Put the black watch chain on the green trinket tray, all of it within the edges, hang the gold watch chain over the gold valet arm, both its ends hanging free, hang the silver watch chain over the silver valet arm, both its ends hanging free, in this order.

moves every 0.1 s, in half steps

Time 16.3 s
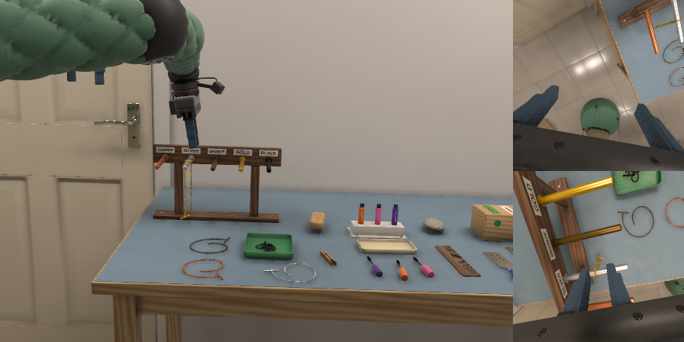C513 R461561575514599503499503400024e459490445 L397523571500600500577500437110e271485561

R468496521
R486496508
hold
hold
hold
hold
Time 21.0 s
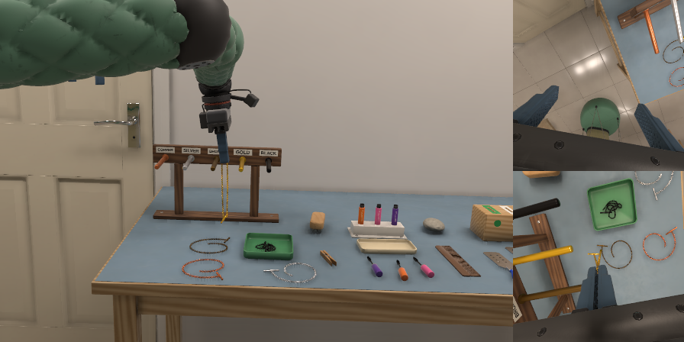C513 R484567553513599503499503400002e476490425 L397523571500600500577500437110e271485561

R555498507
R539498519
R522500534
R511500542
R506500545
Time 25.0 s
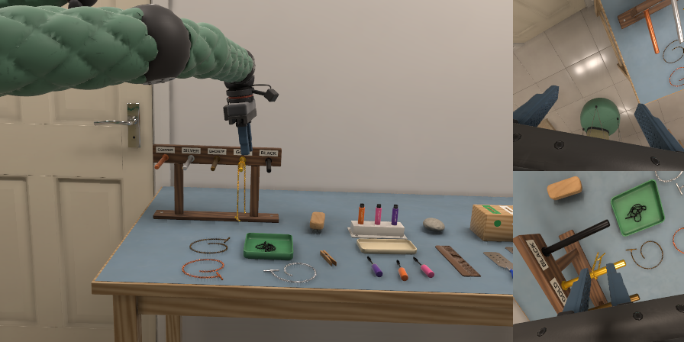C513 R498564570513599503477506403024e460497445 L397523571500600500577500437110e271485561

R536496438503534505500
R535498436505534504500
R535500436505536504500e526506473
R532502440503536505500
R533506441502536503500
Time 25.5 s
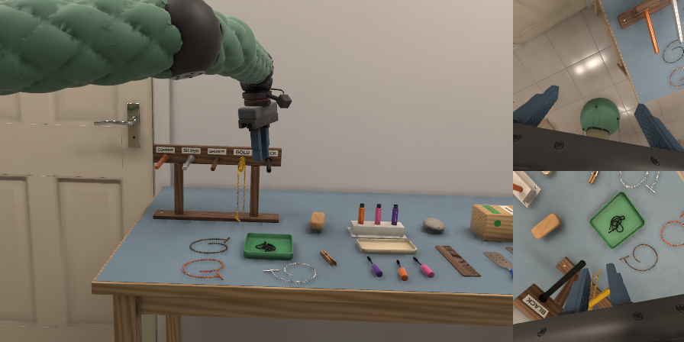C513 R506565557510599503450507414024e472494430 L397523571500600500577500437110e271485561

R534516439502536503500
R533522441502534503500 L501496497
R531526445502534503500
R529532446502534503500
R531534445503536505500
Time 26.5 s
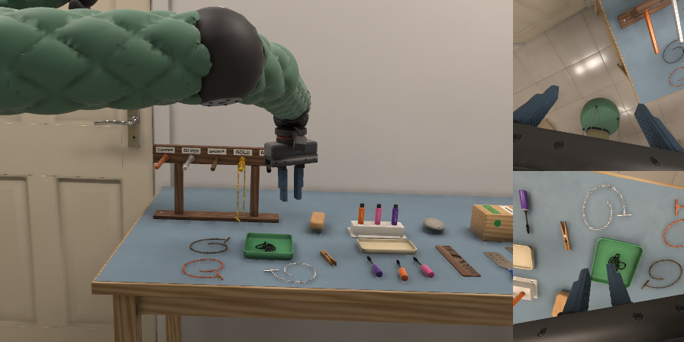C513 R523583528504600501406504465024e487501407 L397523571500600500577500437110e271485561

R527536447499536503500
R528534449500536504500
R530534448502534503500e506530490
R529536446501534502500e505526488
R527534447499534503500e502526492
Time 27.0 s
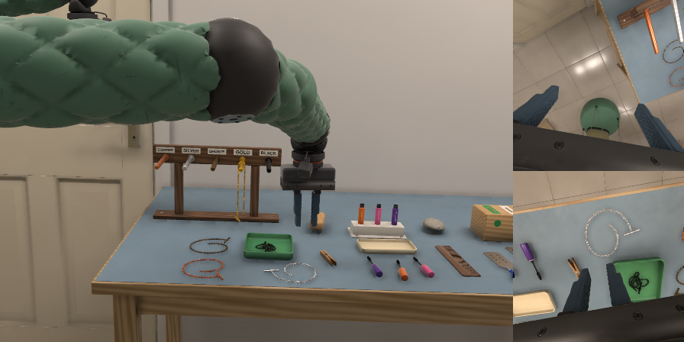C513 R531593514502600500400502496024e491504397 L397523571500600500577500437110e271485561

R526532453499532503500
R521526460499528503500
R515518470501522502500
R510510481500514500500
R503504489
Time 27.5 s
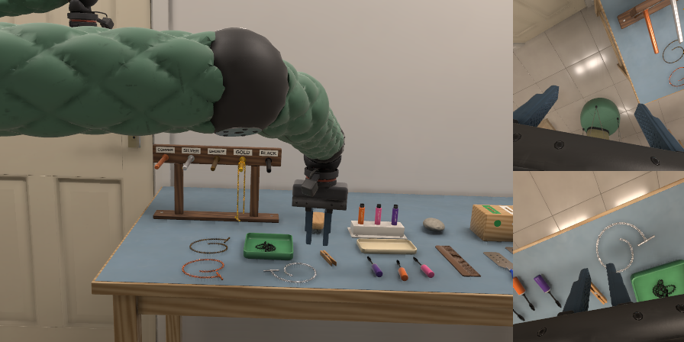C513 R536599507500600500401500516024e493507391 L397523570500600500577500437110e271485561

R500498496500502500500
hold
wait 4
R496494500
hold
hold
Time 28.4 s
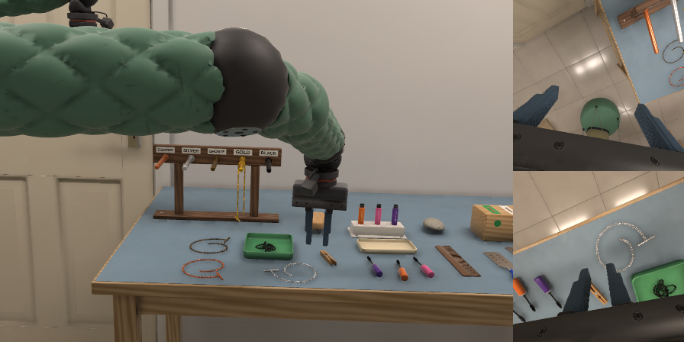C513 R536599507500600500401500517024e493507391 L397523571500600500577500437110e271485561

hold
R499510498
R500526496
R500548496
R499560498
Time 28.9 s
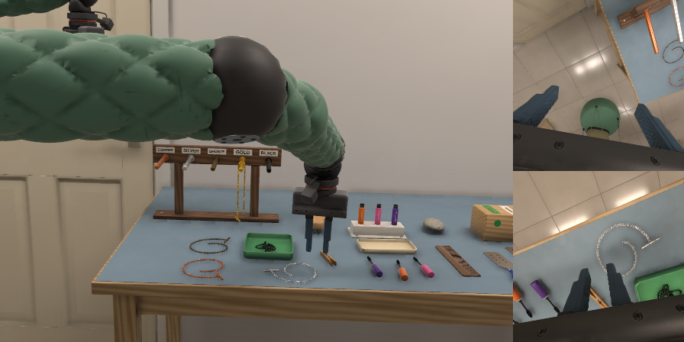C513 R536605506500600500401500517024e493510392 L397523571500600500577500437110e271485561

R497558499
R497548499
R498530497
R498518497
R499506498
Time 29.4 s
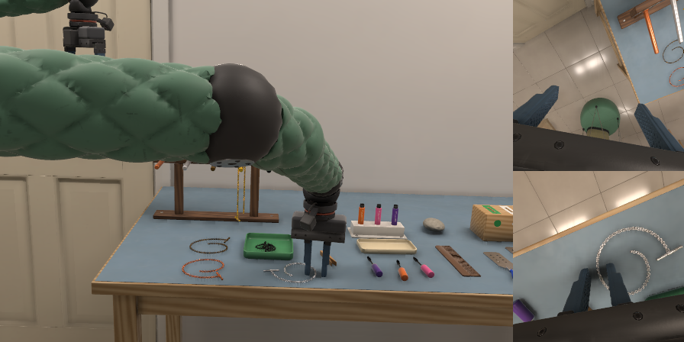C513 R536616506500600500401500517024e492517394 L397523571500600500577500437110e271485561

R497502499
hold
hold
R499502498500500500476
hold
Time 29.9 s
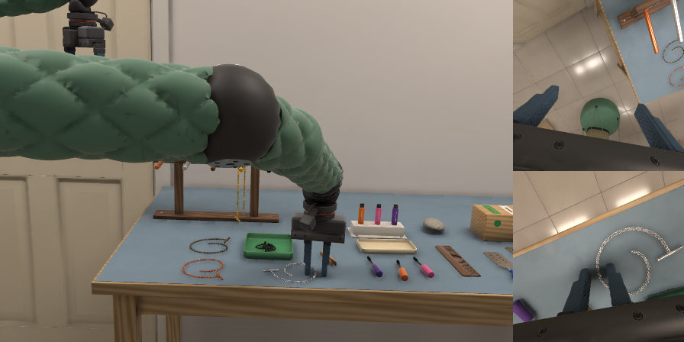C513 R536616506500600500401500517025e492517394 L397523571500600500577500437110e271485561

hold
hold
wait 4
R499490498
R497476499
R496456500500504500500
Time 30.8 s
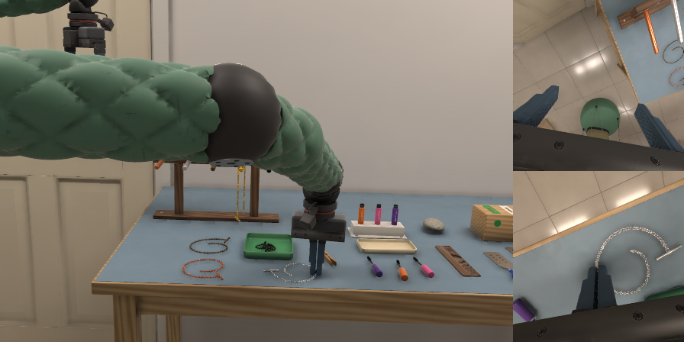C513 R536615507500600500401500517002e492516394 L397523571500600500577500437110e271485561

R492438498500508500500
R485422497500516500500
R478410499500524500500e499464510
R475404501500530500500e496456509
R475404501500532500500
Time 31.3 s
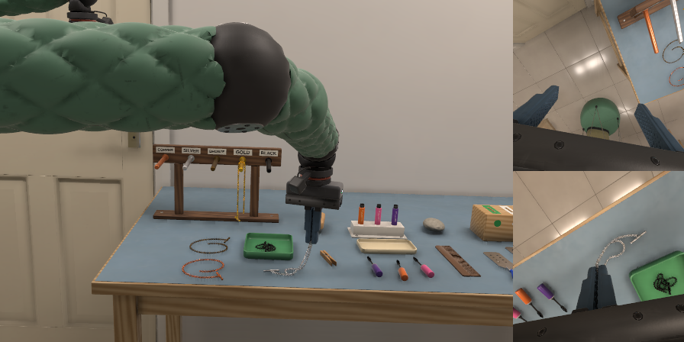C513 R532596507500600500406500533002e494504389 L397522570500600500577500437110e271485561

R475400501498532501500
R475402501498530501500
R476410502500530500500
R474422503500528500500
R468438509498526501500
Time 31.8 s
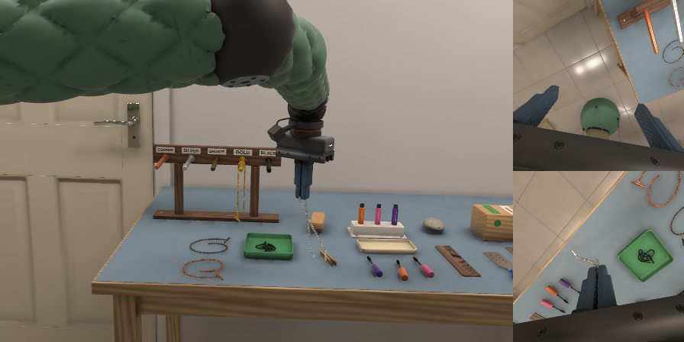C513 R526572507500600500418500558002e494492385 L397523571500600500577500437110e271485561

R458452520500524500500
R448472530500524500500
R439482538500526500500e483492554
R428492547500528500500
R420496553500530500500
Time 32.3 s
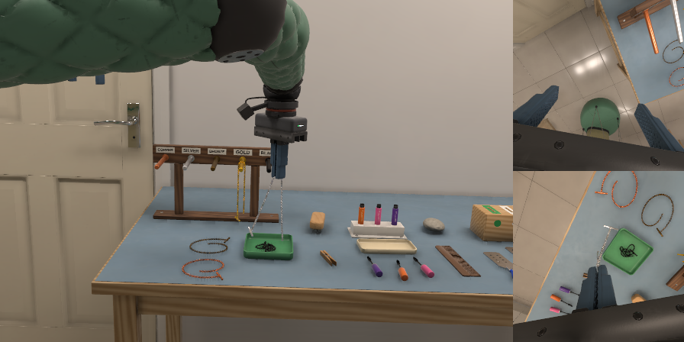C513 R513565516500600500435500576002e491486391 L397523571500600500577500437110e271485561

R415500556500532500500
R417498555500532500500
R418498554501532502500
R418498554501532502500
R417498555500532500500e463502579
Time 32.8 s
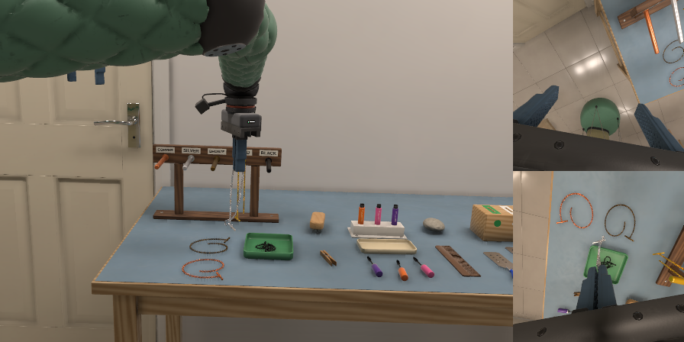C513 R491566531499600500459500591002e486485405 L397523571500600500577500437110e271485561

R417498555500530500500
R417498555502530499500
R416500554502532499500
R419498552500532500500
R427498549501528502500
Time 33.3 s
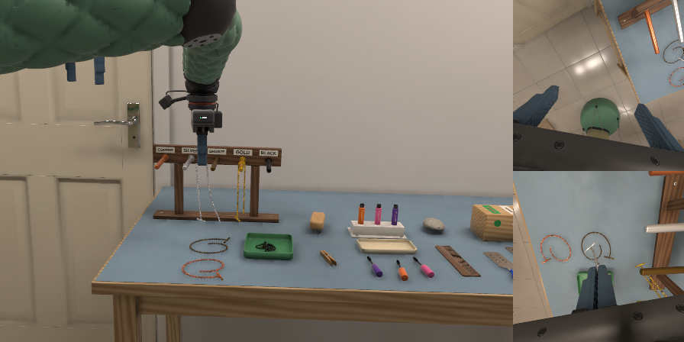C513 R471566545500600500484500599002e477483421 L397523571500600500577500437110e271485561

R437498551501524502500
R457500550500518500500
R475500552502510499500
R488500551502504499500
R498498548
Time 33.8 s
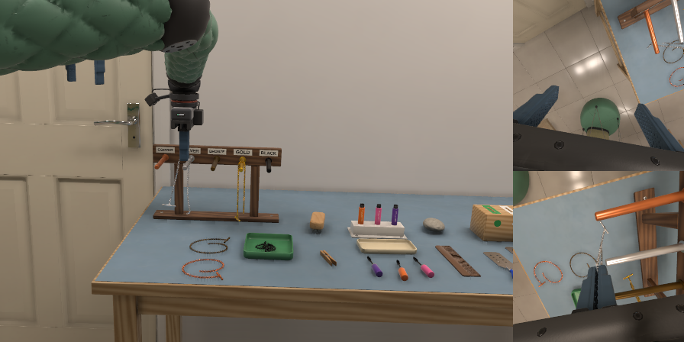C513 R458567561500600500501500600002e467485435 L397523571500600500577500437110e271485561

R500500544
R501504541
R501506537
R500508532
R499510531
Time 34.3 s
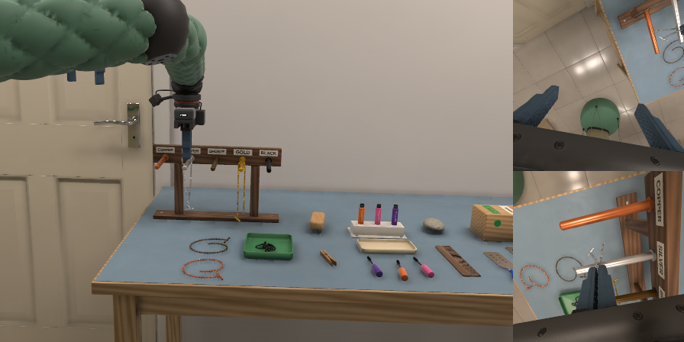C513 R459569571500600500501500600002e459490445 L397523571500600500577500437110e271485561

R500508523
R500504516
R500500507
R500498500
hold
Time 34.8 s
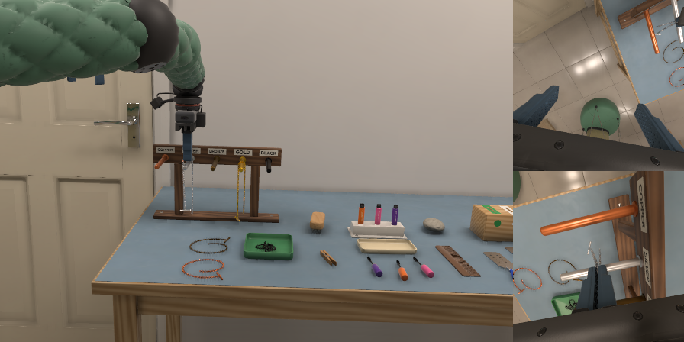C513 R458571577500600500501500600002e455493449 L397523571500600500577500437110e271485561

hold
hold
hold
hold
hold
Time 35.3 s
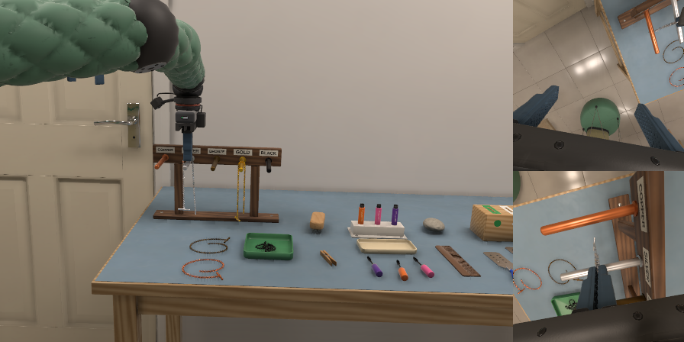C513 R458571577500600500501500600002e455493449 L397523571500600500577500437110e271485561

hold
hold
hold
hold
hold
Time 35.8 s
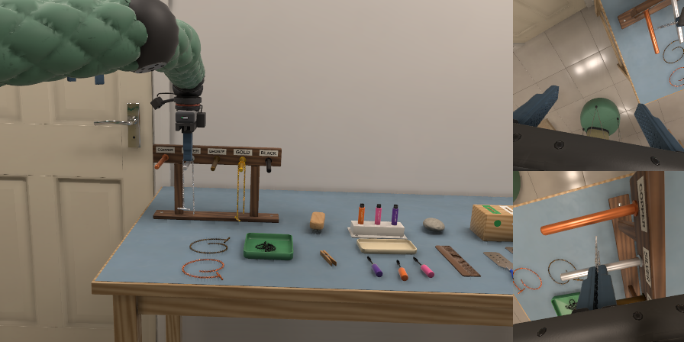C513 R459571577500600500501500600002e455493449 L397523571500600500577500437110e271485561

hold
hold
hold
hold
hold
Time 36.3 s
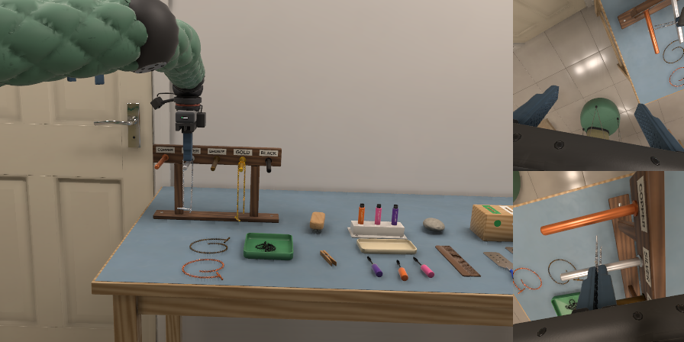C513 R459571577500600500501500600002e455493449 L397523571500600500577500437110e271485561

hold
hold
hold
hold
hold
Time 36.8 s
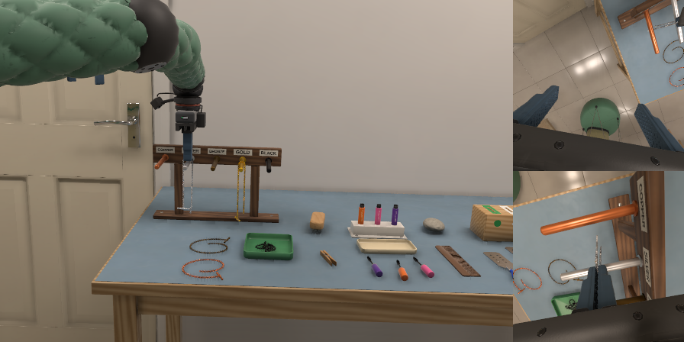C513 R459571577500600500501500600002e455493449 L397523571500600500577500437110e271485561

hold
hold
hold
hold
hold
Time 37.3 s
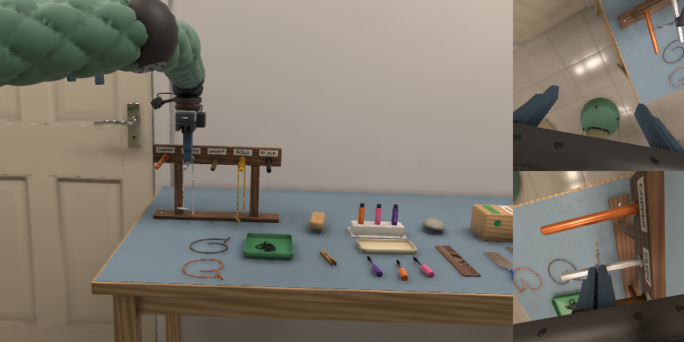C513 R459571577500600500501500600002e455493449 L397523571500600500577500437110e271485561

hold
hold
R500496496500502500522
hold
R500496496500500500500
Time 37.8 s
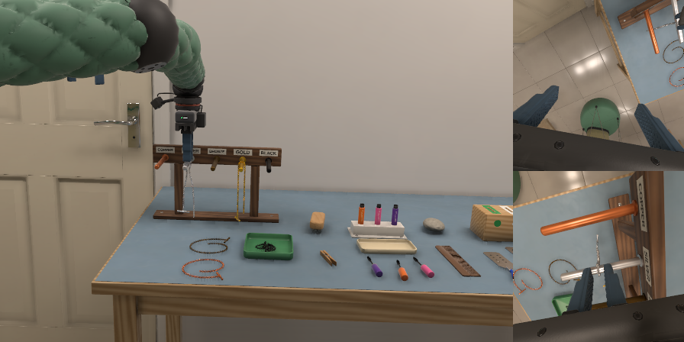C513 R458571576500600500502500600024e455493449 L397523571500600500577500437110e271485561

hold
hold
R501486497
R501470497
R500448493
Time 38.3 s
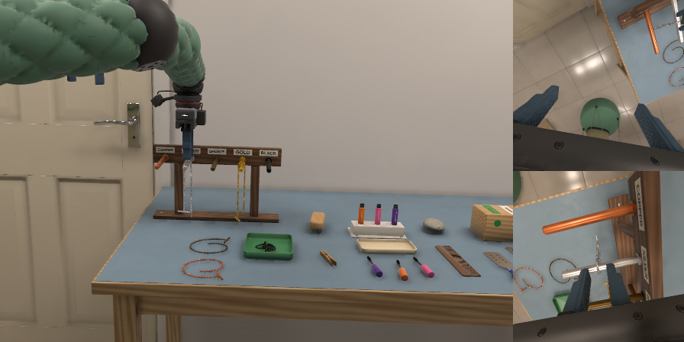C513 R459569577500600500501500600024e455492449 L397523571500600500577500437110e271485561

R498432485
R499420470e498468497
R499416459
R501424451
R498440453
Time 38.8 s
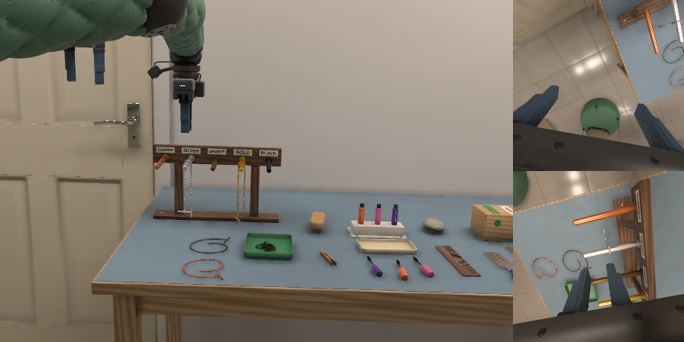C513 R458550569500600500501500600024e460479441 L397523571500600500577500437110e271485561

R500458465
R500472477 L501498497
R499484487
hold
hold
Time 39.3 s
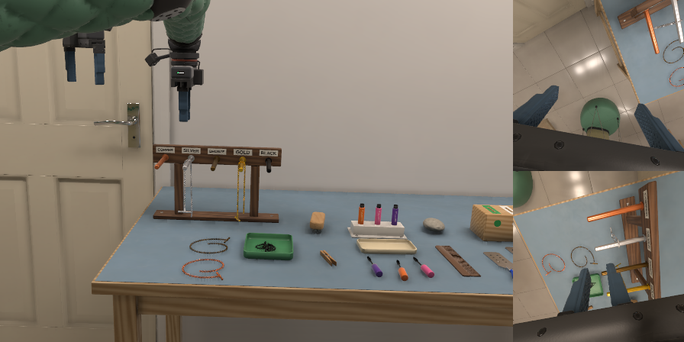C513 R458544564500600500501500600024e463474436 L397523571500600500577500437110e271485561

hold
R501496495
hold
R503496494
R503496494
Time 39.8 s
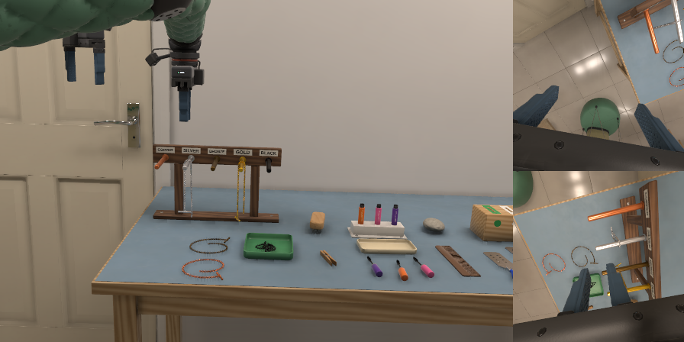C513 R459544564500600500501500600024e463474436 L397523571500600500577500437110e271485561

hold
hold
hold
hold
hold
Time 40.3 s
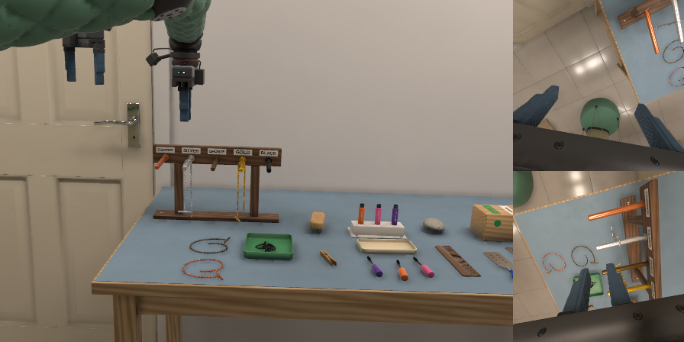C513 R459543564500600500501500600024e464474436 L397523571500600500577500437110e271485561

hold
hold
hold
hold
hold
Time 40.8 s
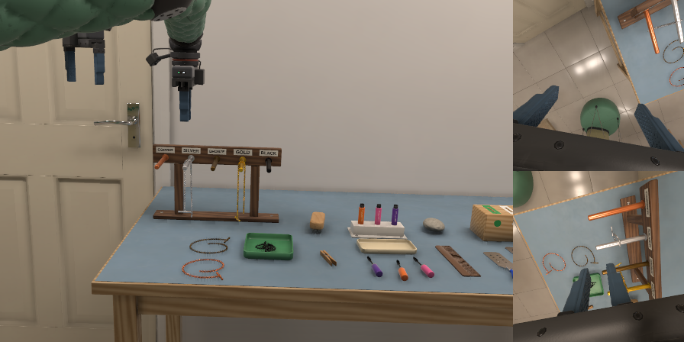C513 R459543564500600500501500600024e464474436 L397523571500600500577500437110e271485561

done
